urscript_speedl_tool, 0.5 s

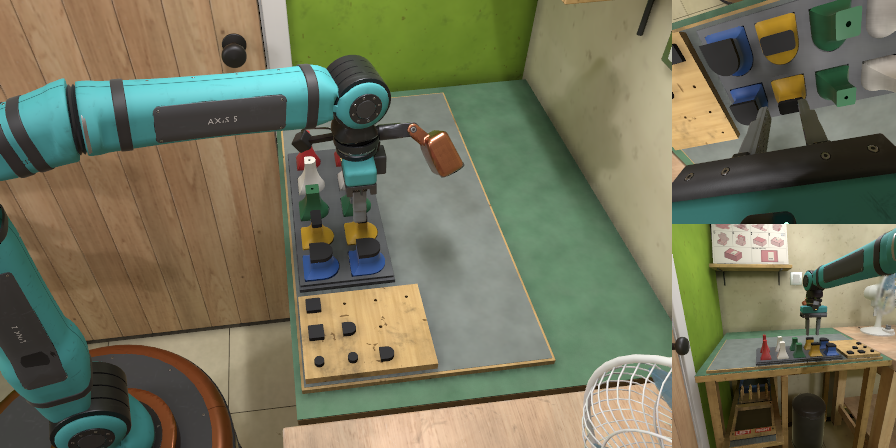R 9 721 757, 0 100 0, -11 0 99, 36. Base. Camera 823, -3 71 70, 100 4 0

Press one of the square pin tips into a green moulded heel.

speedl(in_tool([0.118, -0.182, 0.029, 0.00, 0.00, 0.00]), a=5)
rq_move(172)
set_base([0.000, 0.000, 0.000])
